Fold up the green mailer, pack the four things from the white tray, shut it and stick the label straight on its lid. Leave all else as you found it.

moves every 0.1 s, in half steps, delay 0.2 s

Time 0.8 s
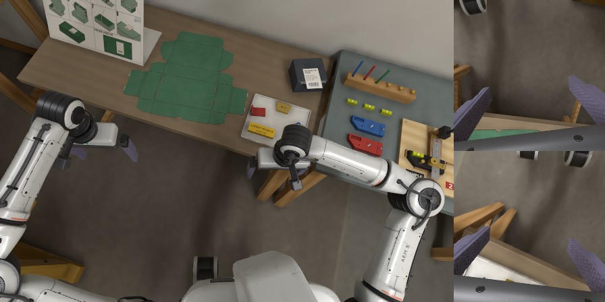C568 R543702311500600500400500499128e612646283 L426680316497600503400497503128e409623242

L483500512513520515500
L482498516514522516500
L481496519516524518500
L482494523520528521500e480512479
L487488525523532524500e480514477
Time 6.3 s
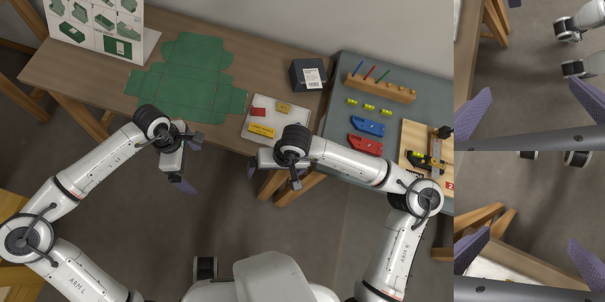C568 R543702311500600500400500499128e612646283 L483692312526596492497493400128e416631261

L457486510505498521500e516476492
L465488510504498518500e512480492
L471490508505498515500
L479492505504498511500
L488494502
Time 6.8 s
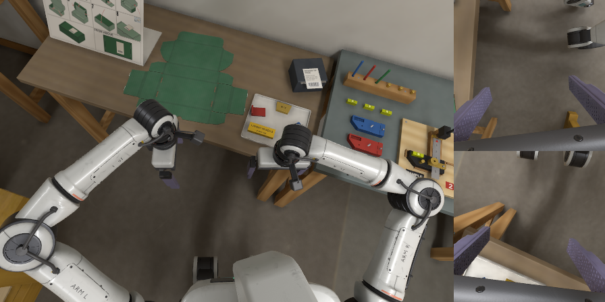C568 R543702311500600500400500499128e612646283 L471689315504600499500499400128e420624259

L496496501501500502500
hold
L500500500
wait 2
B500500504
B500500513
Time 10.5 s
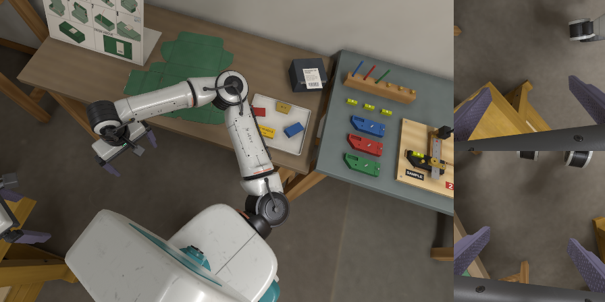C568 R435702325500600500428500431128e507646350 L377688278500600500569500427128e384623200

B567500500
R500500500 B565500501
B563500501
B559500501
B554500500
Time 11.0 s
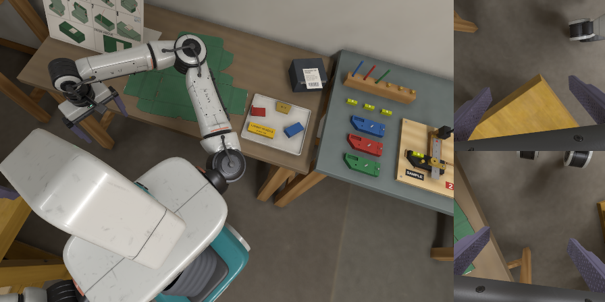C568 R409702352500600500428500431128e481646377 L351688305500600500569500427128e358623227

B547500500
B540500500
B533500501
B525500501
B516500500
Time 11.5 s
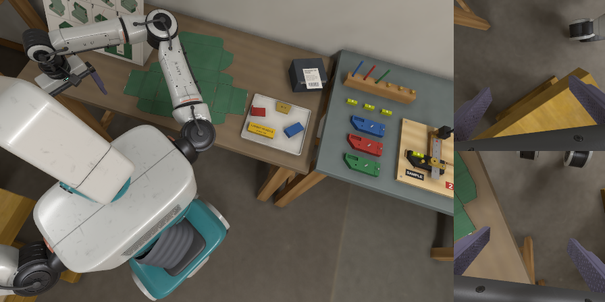C568 R390702372500600500428500431128e461646398 L333688324500600500569500428128e339623248

B507500499
B501500496
B499500488
B499500478
R501500502 B500500468
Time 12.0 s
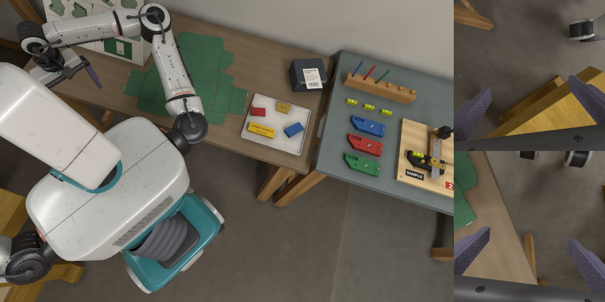C568 R387702376500600500427500431128e456646403 L329688329500600500568500427128e333623254

L501500502 B501500458
R503500501 B501500450
B500500443
B500500436
B500500430
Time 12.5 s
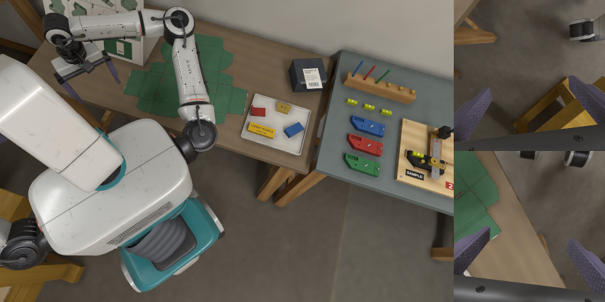C568 R402702385500600500418500443128e472646401 L337688347500600500556500417128e330623270

L501500502 B500500427
B500500424
B500500423
B500500423
B500500424
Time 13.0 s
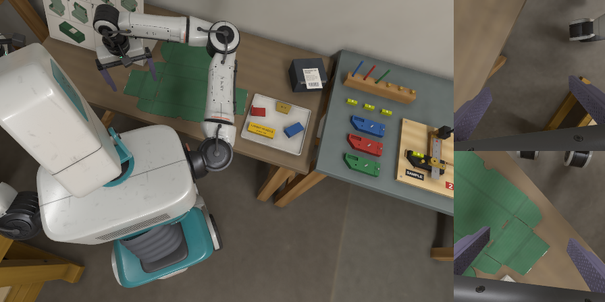C568 R432702393500600500405500468128e503646390 L359688375500600500531500405128e331623302

B500500426
B500500430
B500500436
B500500442
B500500449
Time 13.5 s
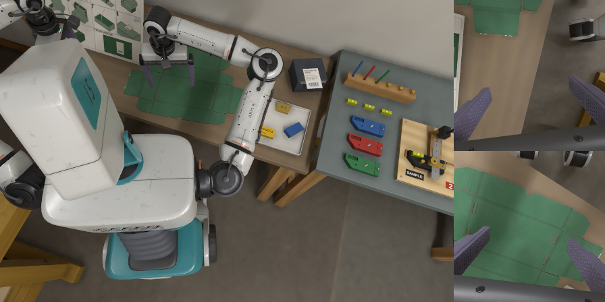C568 R464702392500600500400500497128e531646369 L389688396500600500503500400128e341623334

B500500457
B500500467
R498500501 L497500499 B500500476
B500500486
R498500501
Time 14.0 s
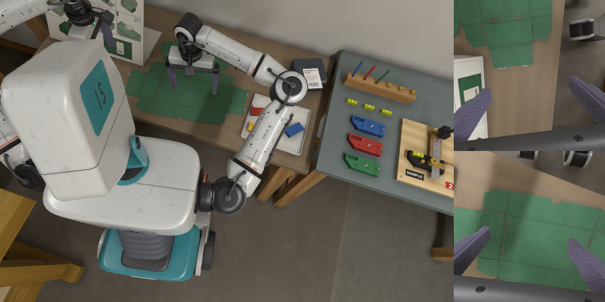C568 R482702388500600500401500513128e546646352 L409688404500600500486500401128e352623353

hold
hold
hold
R509500503500512500500 L516520511
R518498504500524500500 L532544525500502500500
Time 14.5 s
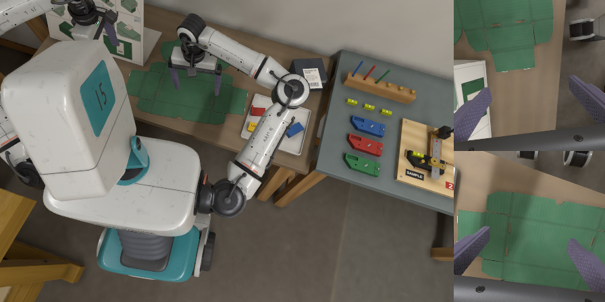C568 R483702388500600500401500515128e547646349 L410688404500600500485500401128e353623355

R527498506500532500500 L540564531
R527498506500536500500 L540576531
R527498506500536500500 L529586524e528524533
R530498507500536500500 L518590515e515528527
R528498508500534500500 L511580507502502499500e501540527
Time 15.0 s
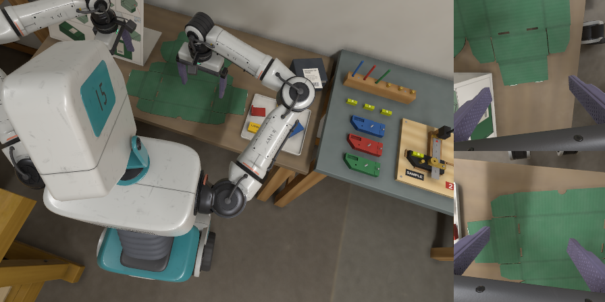C568 R489702389500600500409500540128e550646347 L419704411500600500484500401128e361627363

R528498508500534500500 L506564504e495540523
R527498506500536500500 L501536502
R527498506500536500500 L500510500
R527498506500536500500
R528498508500534500500
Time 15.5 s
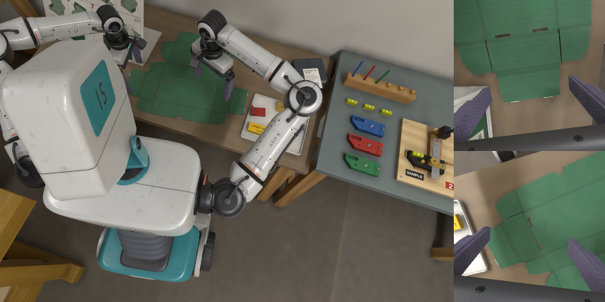C568 R497701391500600500428500569128e554646344 L421720413500600500483500401128e362636369

R530498507500534500500 L500500500
R527500506500536500500
R525500506500536500500
R525500506499534498500e507492489
R523502505499534498500
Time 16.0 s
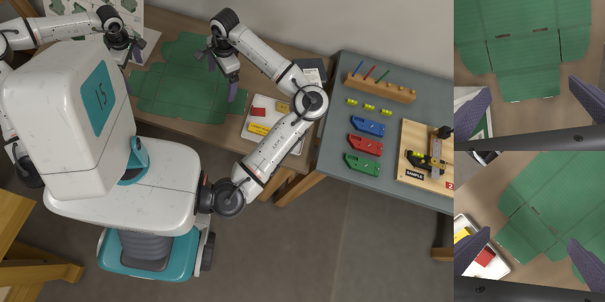C568 R504701392499600500456500590128e558646341 L421720413500600500483500401128e362636369

R520506504500536500500
R520508504500536500500
R523514505500536500500
R532544508500534500500
R541572509500534500500
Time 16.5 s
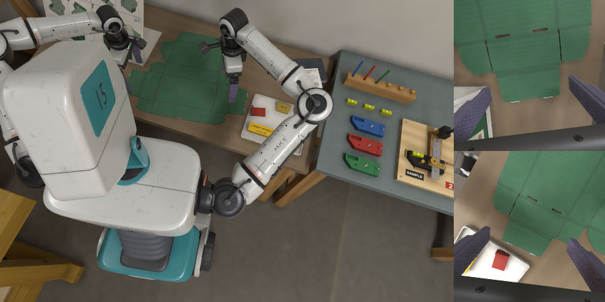C568 R511702394500600500489500599128e560645339 L421720413500600500483500401128e362636369

R534578508500530500500
R523568505502524499500
R509540503502514499500
Re501498497
hold
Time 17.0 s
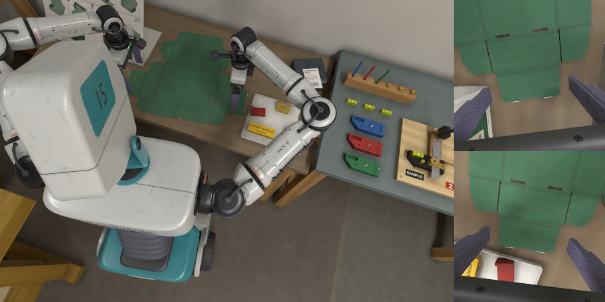C568 R519720396500600500517500599128e565653337 L421720413500600500483500401128e362636369

hold
R500518500 L500518500
R500534500 L500534500
R500542500 L500542500
R499540498 L500540500
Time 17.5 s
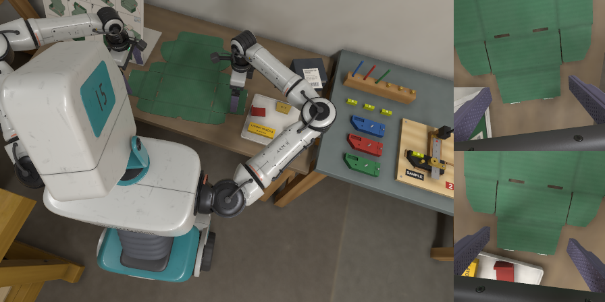C568 R519723396500600500517500598128e565653336 L421723413500600500483500401128e362636369

R500536500 L500536500
R500530500 L500530500
R500516500 L500518500
R500512500500500500478 L500510500500500500478
hold
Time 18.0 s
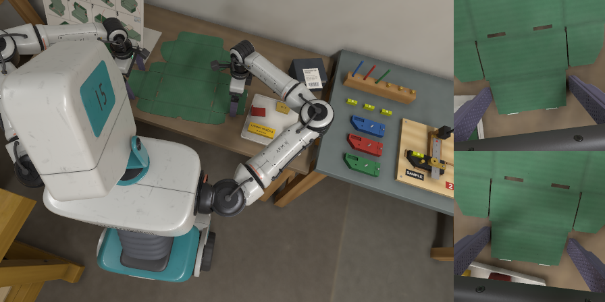C568 R519731396500600500517500598128e566657337 L421731413500600500483500401128e363640371

hold
hold
hold
hold
hold
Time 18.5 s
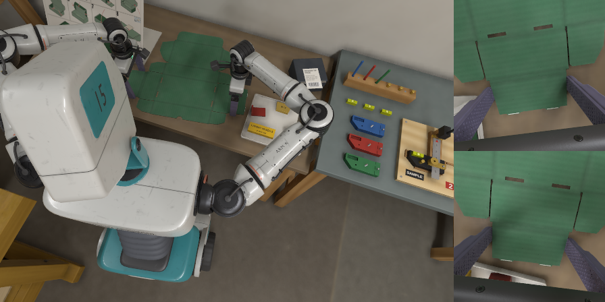C568 R519731396500600500518500598121e565657337 L421731413500600500483500401120e363641372

hold
R491506486 L491504484
R482500470 L481498468
R476498460500500500500 L476498460e459506484
R479498463498500501500 L478496465498500501500e465510489
R487492475484500503500 L486490477484500503500
R495482485468498506500 L495482485468500506500
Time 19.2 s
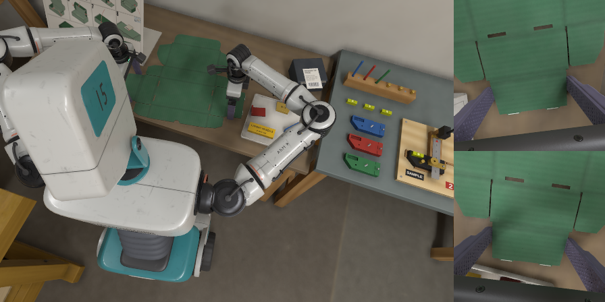C568 R516731391500600500517500599121e567657336 L418731407500600500483500401120e357641369

R497480492462498506500 L499480490462500506500
R497480492464498506500 L499480492462500506500
R499480490464500506500 L499480490464500506500
R499480492464500506500 L499480492465500508500
R498482494462498506500 L500480494463500508500
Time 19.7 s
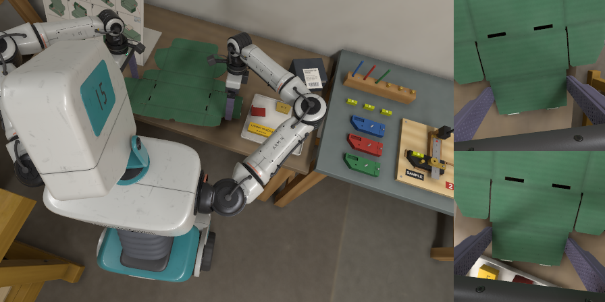C568 R514726386495597474517526595121e561657342 L416726403496597474484474405120e363644373

R499482496462498506500e442506542 L499482496463500508500
R499486496468500504500e446500535 L499488498468500506500
R499490496473498503500e450500527 L499490498474500504500
R501492496476498504500e444488527 L499490498476500504500e556522511
R501496497484500503500e458484518 L500494500484500503500e544510504
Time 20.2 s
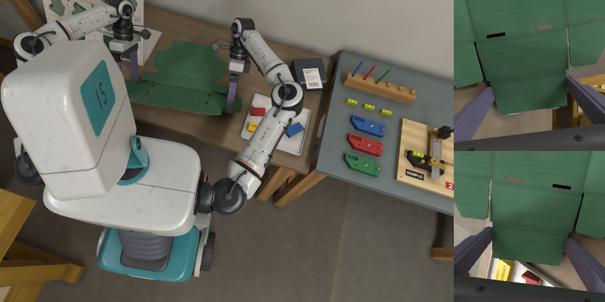C568 R513721385490583444514556581121e547659353 L416721402491583444486444419120e378652380

R501500497496498499500 L500500500
R501510497511498496500 L499508498513500500500
R500516500528498495500 L499516498528500497500
R501522502537500496500 L499520503536500494500
R501522504537500496500 L500520506535500492500
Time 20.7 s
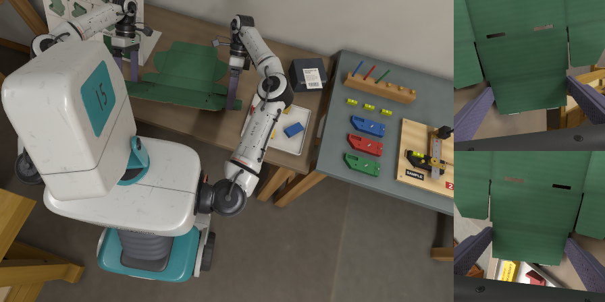C568 R513720385490578439514562577120e541655355 L416720401490578439487438423120e383653380

R503522508536500494500 L503520508535500492500
R503522508536500494500 L501522508536500494500
R503524509536500494500 L501522508536500494500e444488477
R503524509536500494500 L501522510536500494500e446496478
R504524511536500494500 L500522513535500492500e454492477
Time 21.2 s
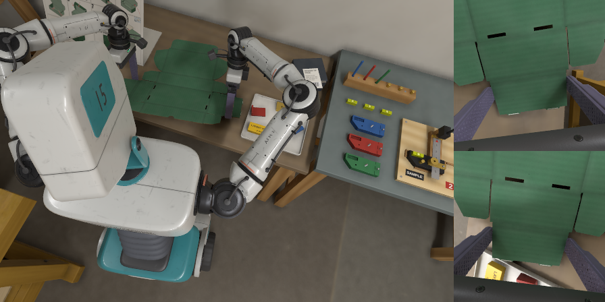C568 R514726385495595470516531594120e555646343 L416726402494595470484469406120e366642373

R504522511534500495500 L500520513534500493500
R503514508521500495500 L501514508522500497500
hold
R501502502500500500500
Re497494499
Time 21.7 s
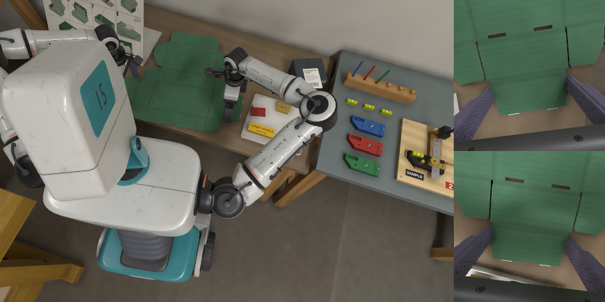C568 R514731388500600500517500599120e563643335 L416731404500600500483500401120e355640368

hold
hold
R502502499500500500510 L500500500500500500510
hold
hold
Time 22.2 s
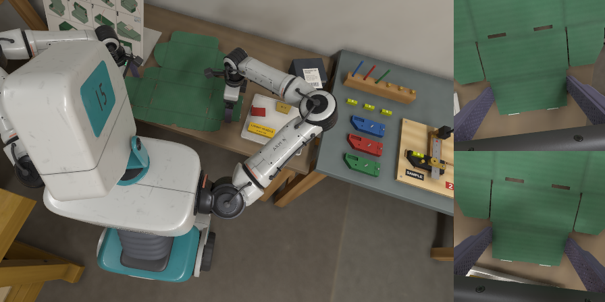C568 R514731388500600500517500599120e562643334 L416731405500600500483500401120e355640368

hold
L500500500
hold
R498496501 L500496500
R492474503 L501474497
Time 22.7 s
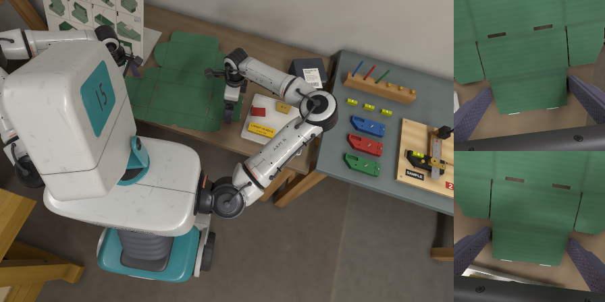C568 R514731388500600500517500599128e563643334 L416731405500600500483500401128e355640368

R480446504501500502460 L503452491500500500460
R457448510501500510460 L515454463500500500460
R430468517503500522460 L530472431500500500460
R412482521506500530500 L535484416e508468487
R405484523507500534460 L538490411498500501460e515468489
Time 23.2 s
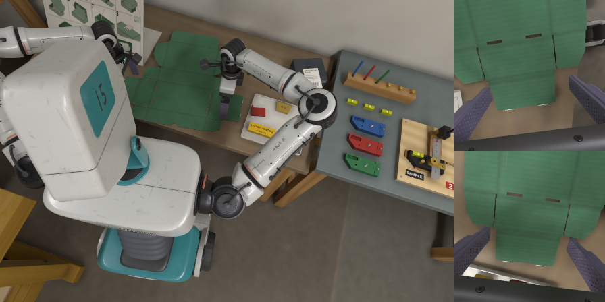C568 R507722390494600501517500599128e561640334 L419723399500600500483500401120e354637366

R401484525507500534460 L537494410498500501460e519474494
R399486525505500534460 L537496410497500499460e521476495
R401486525505500534460 L539498415499500498460
R402488522507500534460 L537506422500500500471
R406498521506500530476e481522525 L531524447
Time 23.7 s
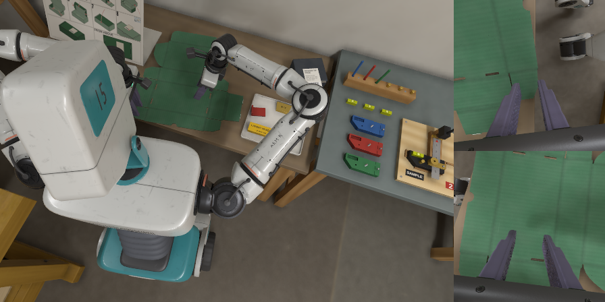C568 R480717396464593506517501599034e558644340 L429720374500600501483500401019e359629363

R410510520504500526500 L521540476497500499500
R410528520504500520500 L513546496
R413542517503500516500 L511538503
R430546513504500511500 L507522502
R453544510503500508500 L503508501
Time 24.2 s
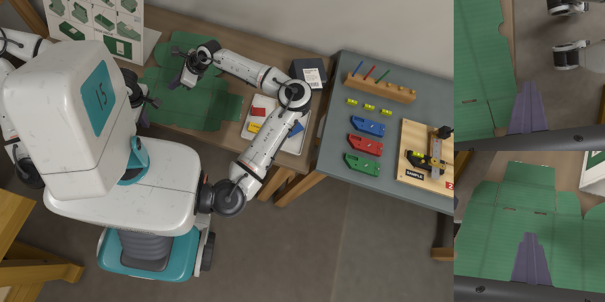C568 R454720402443582509517501599000e551651348 L436729365500600500483500401000e368627366

R476542504
R494540500
R502528499
R502530499499500498500
hold
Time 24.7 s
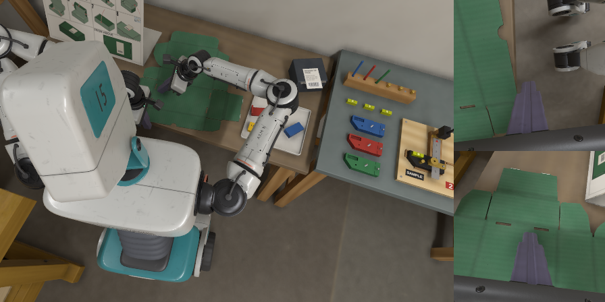C568 R445729403438578511517500599000e545659354 L437730365500600500483500401000e370629368

hold
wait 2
L499500504
L498500507
hold
hold
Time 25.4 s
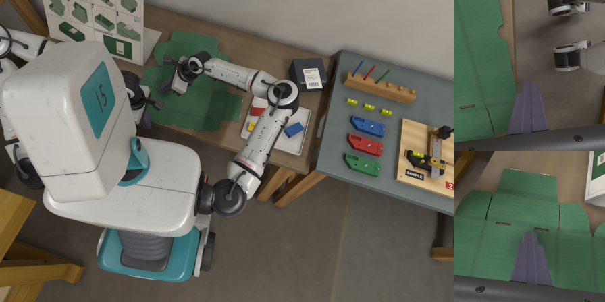C568 R445729403438578511517499599000e546659354 L437730365500600500483500401000e370629368

hold
L500506506
L502510512
R501530497 L503508520
R501530496 L504502524
R502530493 L502498518
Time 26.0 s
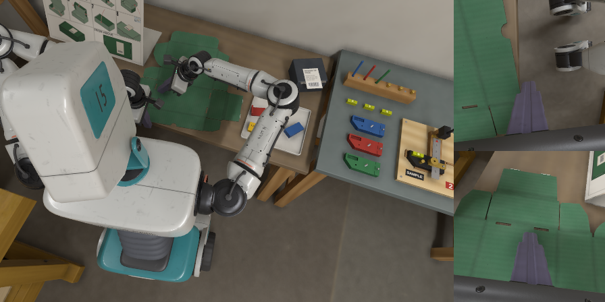C568 R445729403438578511517499599000e546659354 L437731367500600500483500401000e370630368

R501530491 L503492516e501492496
L504480518e497486491
L503468522e492486488
R501530489 L505462528
L506466523505500496500
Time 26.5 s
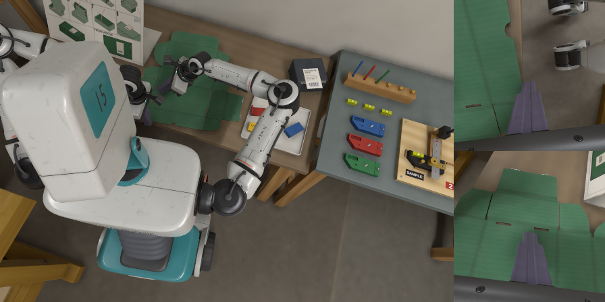C568 R445729404438577512517498598000e546659353 L437729368499600498483498401000e370630368

L503480508507500483500
L499500485508500468500
L497520478508502461500
L495534479506502460500
L497528486504502461500
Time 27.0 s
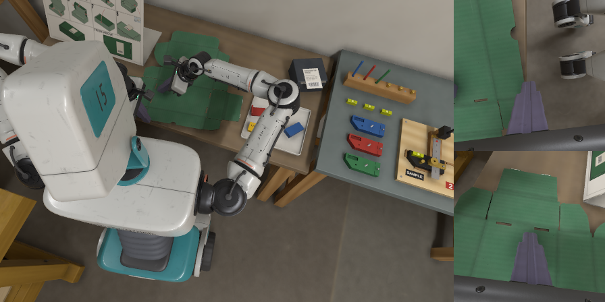C568 R445729404438577513517498598000e546659353 L437725368515599502483505402000e359630364

L499514496503504463500
L500504506504506463500e411582454
L500498513504506463500
L502496518503506463500e430582443
L503496520504506467500e449572448
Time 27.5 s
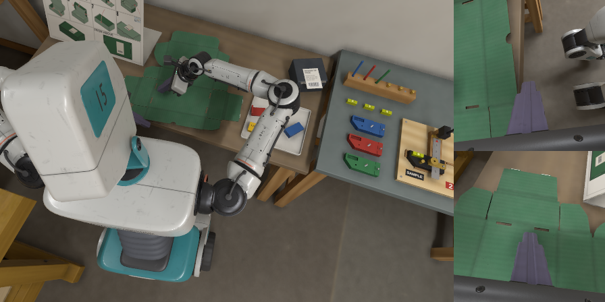C568 R445729404438577513517498598000e546659353 L436730366550586505483515403000e334648355

L500488519504502480500
L500474519502500493500
L501468523
L503468528
L506470538
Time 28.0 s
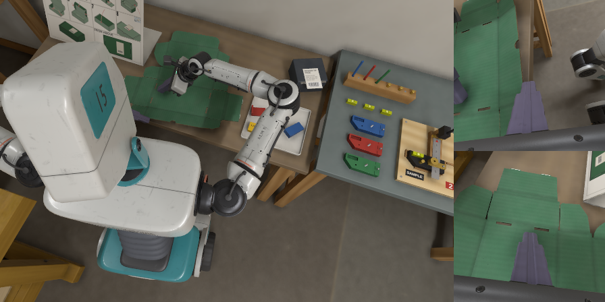C568 R445729404438577513518498598000e546659353 L437726369566575504483520403000e322662343

L508472550
L510478560
L510490566
L511506564
L509516558e525492532
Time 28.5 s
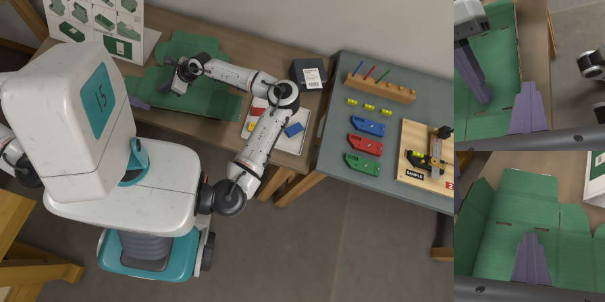C568 R445729404438577513518498598000e546659353 L438718379566575504483520404000e324659347

L507530546e522494527
L504540532
L502540518
R499530485 L501538510
L499532511
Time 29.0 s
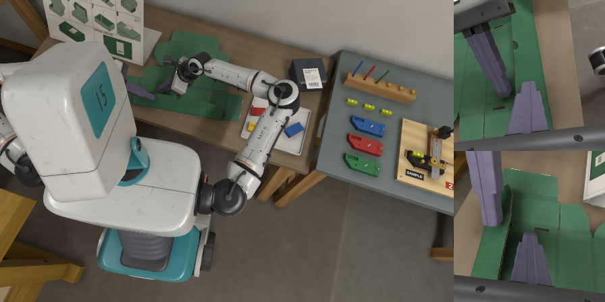C568 R445729404438577513518498598000e546659353 L440722391567574506484522404000e329658353

R501530483
hold
hold
hold
hold
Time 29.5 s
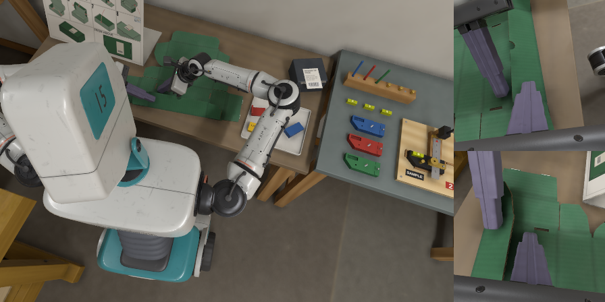C568 R445729404438577514518497598000e546658353 L440724390568573504483521404000e330659354

hold
R501530483
hold
hold
L499520511
